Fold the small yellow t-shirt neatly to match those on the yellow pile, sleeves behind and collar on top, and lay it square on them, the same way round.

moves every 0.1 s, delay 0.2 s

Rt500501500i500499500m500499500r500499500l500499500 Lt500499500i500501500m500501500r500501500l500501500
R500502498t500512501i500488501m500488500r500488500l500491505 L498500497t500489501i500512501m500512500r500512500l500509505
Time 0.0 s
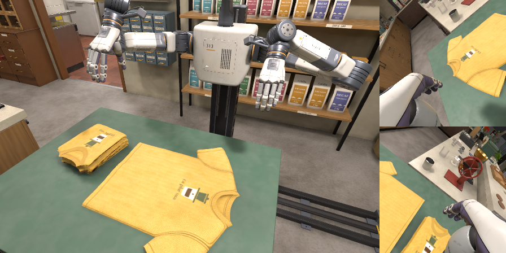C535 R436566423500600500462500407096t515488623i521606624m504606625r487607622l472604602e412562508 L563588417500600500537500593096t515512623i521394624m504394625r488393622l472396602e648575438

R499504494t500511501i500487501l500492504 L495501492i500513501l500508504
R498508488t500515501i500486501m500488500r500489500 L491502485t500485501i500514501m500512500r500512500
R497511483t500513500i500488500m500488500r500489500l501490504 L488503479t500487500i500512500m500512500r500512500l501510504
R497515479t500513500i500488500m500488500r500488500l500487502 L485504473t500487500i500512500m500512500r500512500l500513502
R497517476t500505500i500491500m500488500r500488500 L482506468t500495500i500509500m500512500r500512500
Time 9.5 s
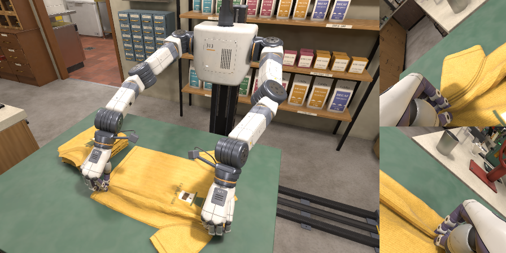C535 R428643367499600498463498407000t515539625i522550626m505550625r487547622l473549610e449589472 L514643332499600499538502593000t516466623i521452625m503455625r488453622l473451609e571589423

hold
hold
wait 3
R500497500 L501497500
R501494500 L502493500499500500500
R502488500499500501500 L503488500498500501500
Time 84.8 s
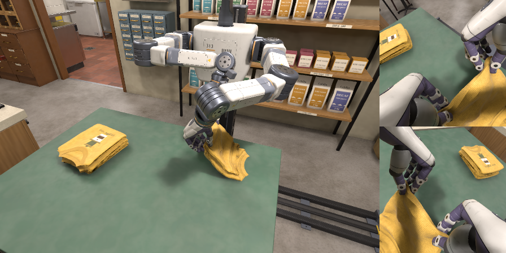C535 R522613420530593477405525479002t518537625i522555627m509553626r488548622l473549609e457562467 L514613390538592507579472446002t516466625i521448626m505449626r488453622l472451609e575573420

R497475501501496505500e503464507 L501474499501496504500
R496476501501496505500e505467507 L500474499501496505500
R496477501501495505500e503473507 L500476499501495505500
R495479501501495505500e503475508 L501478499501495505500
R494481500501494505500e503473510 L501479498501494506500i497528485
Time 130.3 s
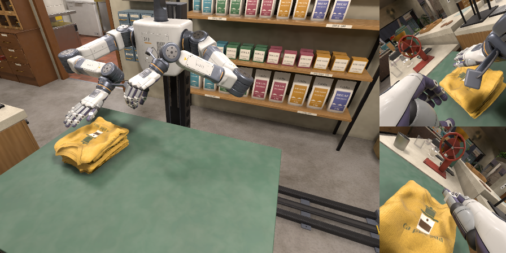C535 R403621430486596475452471417029t555604574i527644597m504653602r482645597l460623585e355585513 L449598431476597492572523566033t515477624i521429625m504429625r488429622l473427609e552593464

R484484517502500499500
R486486516502500499500
R489489512
R492492508501500500500
R496496504
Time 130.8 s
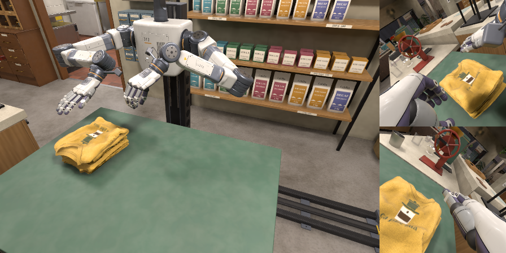C535 R394613439488597478452475416029t555604574i527644597m504653602r482645597l460623585e346581520 L449598431476597492572523566033t515477624i521429625m504429625r488429622l473427609e552593464

R498499502
hold
hold
R503503498 L502499500500499499500t500506500i500494500m500494500r500494500l500493500
R506506496499500501500 L505498500500498499500t500518500i500482500m500482500r500485500l500482500
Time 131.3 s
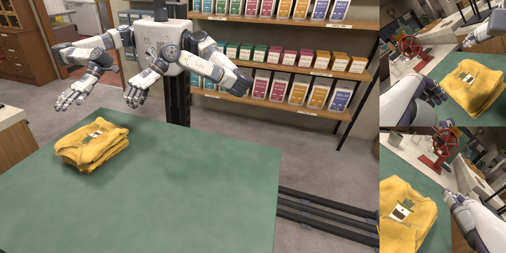C535 R393611441488597479452476416029t555604574i527644597m504653602r482645597l460623585e344580522 L449598431476597492572523566033t515477624i521429625m504429625r488429622l473427609e552593464

R509510495497500502500 L508497500500497499500t500529500i500471500m500471500r500474501l499476497
R511513494496500502500 L510496500500497499500t500528499i500474500m500471500r500474500l500478494
R513516493496500502500 L512495500500496499500t500520498m500480500r500481499l500485493
R514520492496500503500e510509491 L515494499500495499500i500492498r500489499
R513522492495500503500e511509491 L517493499500494498500r500494499
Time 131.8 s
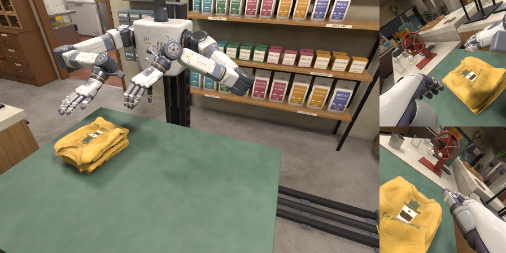C535 R397616438486596475452471417029t555604574i527644597m504653602r482645597l460623585e347582520 L453597431478597491569521569092t515507625i521399626m504399625r488401623l472401605e554592464

R512521493495500503500 L518493499501493498500
R510522495495500503500 L518493500501493498500
R508523497495500503500 L518493500500493498500
R506523498495500502500 L518492499500494498500
R503523499496500502500 L518492499500494498500
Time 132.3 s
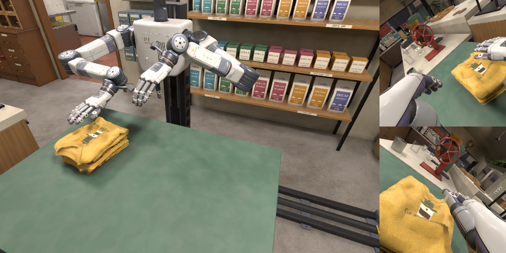C535 R403627435480592467454461420029t555604574i527644597m504653602r482645597l460623585e352588516 L462593431482598490561519577096t515512623i521394624m504393625r487393621l472396603e559589466

R501524499497500501500e504510500 L519492499500493498500
R500523500 L518493500500493498500
R500521500 L519493500501493497500e510489505
R500519500 L518493500501494497500e510490505
R500514500 L518493499500494498500
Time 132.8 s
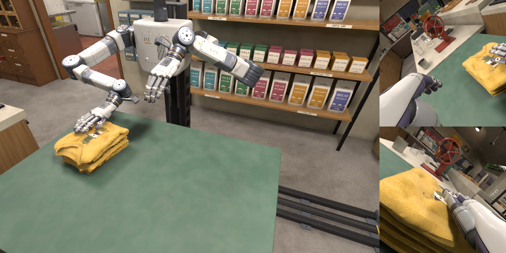C535 R404639434479590462455456422029t555604574i527644597m504653602r482645597l460623585e355595516 L472589430487598488552517584096t515512623i521394624m504393625r487393621l472396603e563585469

R500510500 L518493499500493498500
R500501500 L517493499500494498500
R500494500 L516494499500494498500
R500487500 L514495499500495498500
R500484500 L511495500501496499500
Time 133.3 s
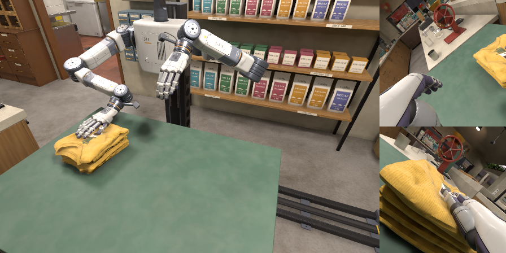C535 R404644434479590462455456422029t555604574i527644597m504653602r482645597l460623585e356598516 L482586430492599487543515589096t515512623i521394624m504393625r487393621l472396603e568581472

R500483500 L508496500501497499500
R500483500 L506497500500498499500
R500486500 L503499499
R501489499e500492497
R505494497
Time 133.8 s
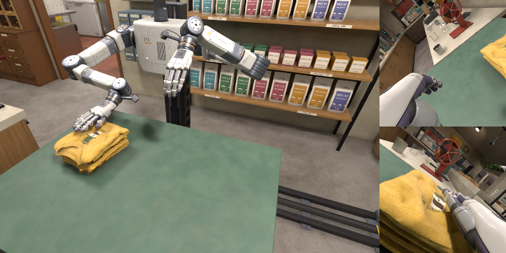C535 R404636434479590462455456422029t555604574i527644597m504653602r482645597l460623585e355595516 L487584430495599487537514592096t515512623i521394624m504393625r487393621l472396603e570579473

R510498494
R517500490
R522500487
R527500484e525500482
R528500483e527499482
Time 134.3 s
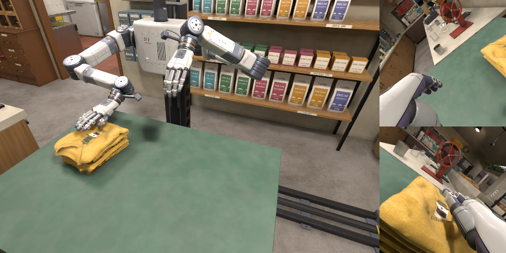C535 R409633431479590462455456422029t555604574i527644597m504653602r482645597l460623585e358594513 L487584430495599487537514592096t515512623i521394624m504393625r487393621l472396603e570579473

R526500484e527500484
R523500487e524501487
R519500489
R515500491
R510500493
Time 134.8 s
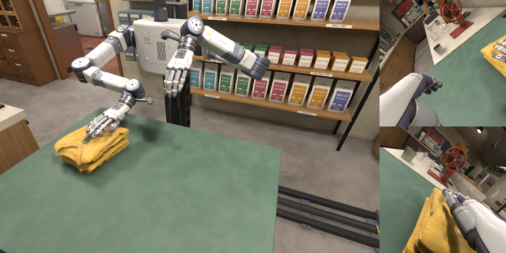C535 R423634423479590462455456422029t555604574i527644597m504653602r482645597l460623585e372594504 L487584430495599487537514592096t515512623i521394624m504393625r487393621l472396603e570579473

R506501496
R503507499
R501515500
R500521500
R500522500e504508501
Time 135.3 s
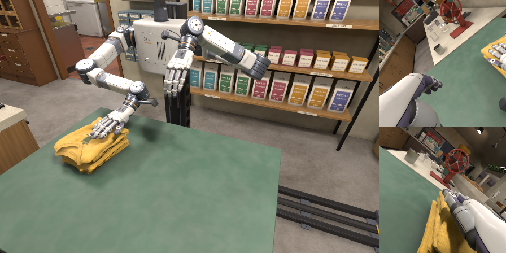C535 R427636421479590462455456422029t555604574i527644597m504653602r482645597l460623585e377595502 L487584430495599487537514592096t515512623i521394624m504393625r487393621l472396603e570579473

R500518500
R500513500
R500503500
R500494500
R500487500
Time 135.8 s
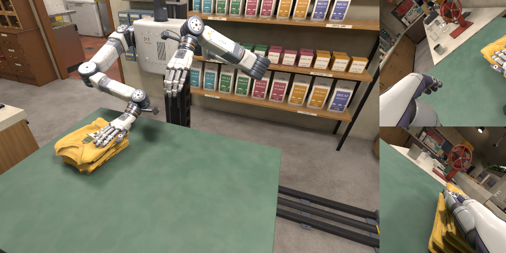C535 R427644420479590462455456422029t555604574i527644597m504653602r482645597l460623585e379599503 L487584430495599487537514592096t515512623i521394624m504393625r487393621l472396603e570579473

R500484500
R500483500
R500484500
R500486500
R500489500
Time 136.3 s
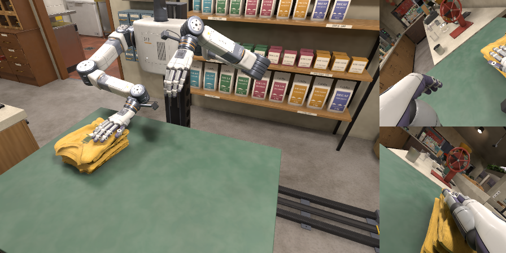C535 R427637421479590462455456422029t555604574i527644597m504653602r482645597l460623585e378597503 L487584430495599487537514592096t515512623i521394624m504393625r487393621l472396603e570579473

R500494500
Re500494498
hold
hold
R499495502501500500500
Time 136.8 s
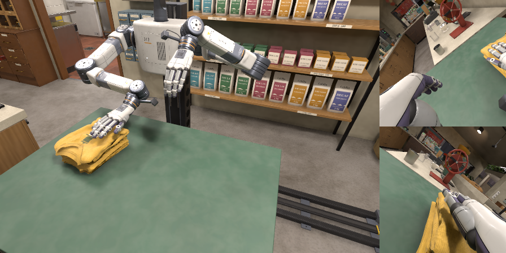C535 R427633421479590462455456422029t555604574i527644597m504653602r482645597l460623585e377594502 L487584430495599487537514592096t515512623i521394624m504393625r487393621l472396603e570579473

R499488505502500500500
R498480509503500499500
R497475513504500498500
R495471516505500497500
R493470518505500497500
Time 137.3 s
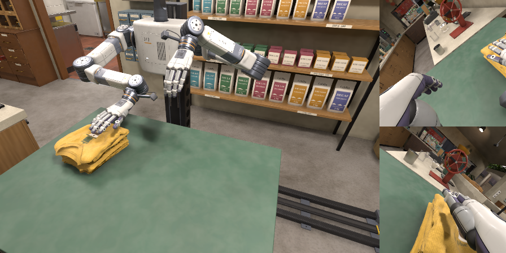C535 R426628423480591465455459421029t555604574i527644597m504653602r482645597l460623585e376592502 L487584430495599487537514592096t515512623i521394624m504393625r487393621l472396603e570579473

R490472520505500497500e484485505
R489475521504499498500e482486507
R487477521504499498500e482487508
R485478522504499498500
R483479524504499498500
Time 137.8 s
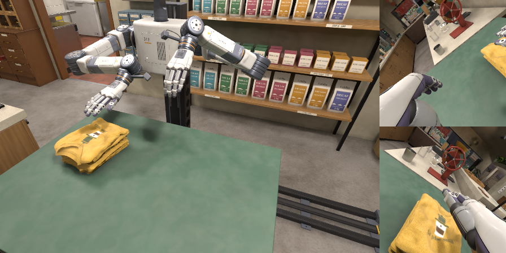C535 R422613434484595472454468418029t555604574i527644597m504653602r482645597l460623585e367585504 L487584430495599487537514592096t515512623i521394624m504393625r487393621l472396603e570579473

R481480525504499498500
R479481526504499498500
R476482527504500498500
R474484527504499498500e475492522
R473486528504499499500e471485526
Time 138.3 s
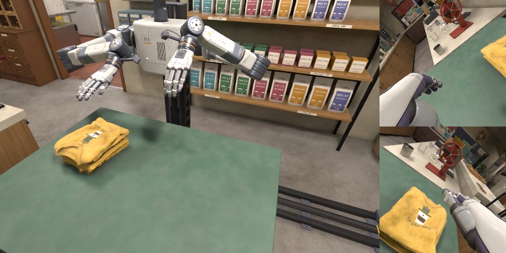C535 R412602447489597478454475415029t555604574i527644597m504653602r482645597l460623585e356581511 L487584430495599487537514592096t515512623i521394624m504393625r487393621l472396603e570579473

R474489526503499499500e472480528
R476492523503500498500e476485527
R481495518e482495522
R487498513502499499500
R493499506
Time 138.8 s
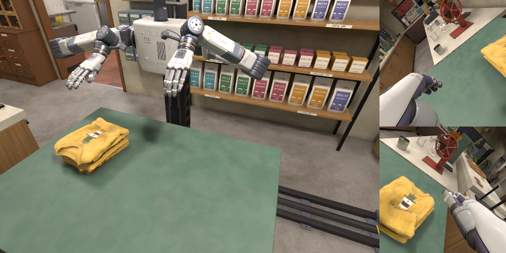C535 R399596461492598483454481413029t555604574i527644597m504653602r482645597l460623585e342574525 L487584430495599487537514592096t515512623i521394624m504393625r487393621l472396603e570579473

hold
hold
hold
Rt503498501i500498502m500500501
Rt519481512i498490511m500494507r501498502
Rt522452530i496479519m500480516r502489511l502497504
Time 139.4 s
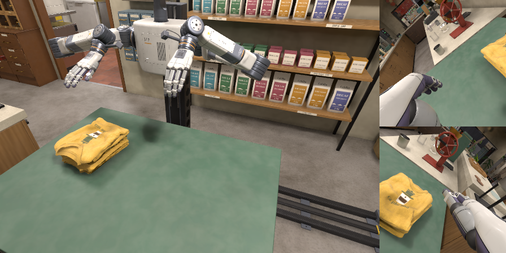C535 R396596463492598484455483412029t555604574i527644597m504653602r482645597l460623585e339574529 L487584430495599487537514592096t515512623i521394624m504393625r487393621l472396603e570579473

Rt501423545i495470522m500464521r504479518l505493508
Rt458408541i496471517m500462516r504469520l509486513
Rt441426523r503480512l509485513
Rt457457506i499492504m500486503r502484507
Rt481479497m500495501r501491503
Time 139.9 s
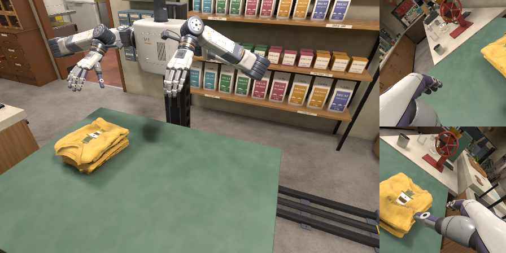C535 R396596463492598484455483412059t573549610i522619618m504627621r485630611l464618591e339574529 L487584430495599487537514592096t515512623i521394624m504393625r487393621l472396603e570579473

Rt490492497l501498502
Rl501499501
hold
hold
hold
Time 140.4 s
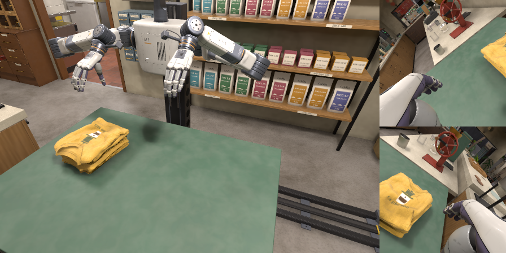C535 R396596463492598484455483412096t516487623i521606624m504607626r488607622l471605602e339574529 L487584430495599487537514592096t515512623i521394624m504393625r487393621l472396603e570579473

hold
hold
hold
hold
hold
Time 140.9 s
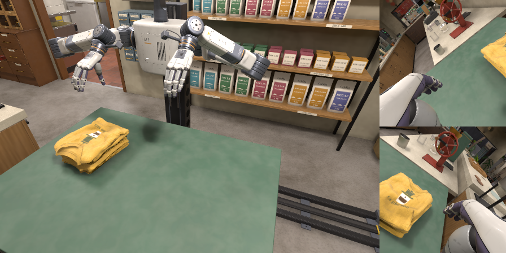C535 R396596463492598484455483412096t515488622i521606624m504607626r488607622l472604602e339574529 L487584430495599487537514592096t515512623i521394624m504393625r487393621l472396603e570579473

hold
hold
hold
hold
hold
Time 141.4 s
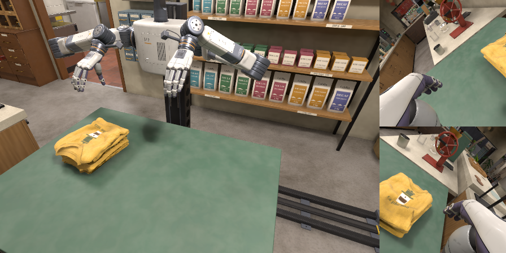C535 R396596463492598484455483412096t515488622i521606624m504607626r488607622l472604602e339574529 L487584430495599487537514592096t515512623i521394624m504393625r487393621l472396603e570579473

done
